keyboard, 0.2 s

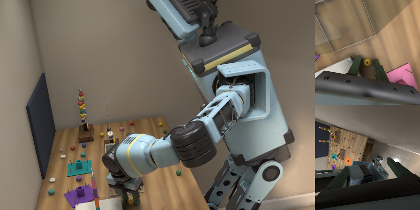R 196 282 1688, -35 94 -3, 71 28 64, 110. L -140 747 986, 12 97 22, 89 -1 -45, 37. Base. Camera 765, -2 37 93, 100 6 0

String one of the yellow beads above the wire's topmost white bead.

L> x37
